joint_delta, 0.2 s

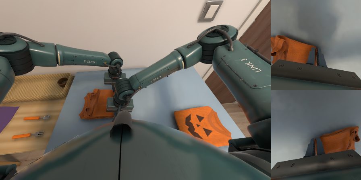R joints 92 10 -115 110 -102 51 -76, 324 64 22, 1 27 -96, -1 96 27, 8. L joints 93 14 -117 82 -86 72 67, 484 75 23, 0 14 -99, 0 -99 -14, 8. Torso joints 370. Base. Head -6 52. Camera 104 -8 491, 62 -6 -78, -10 -99 0

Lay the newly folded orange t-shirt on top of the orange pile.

R511491509497523518496499 L509511505512503501501496 B500500500
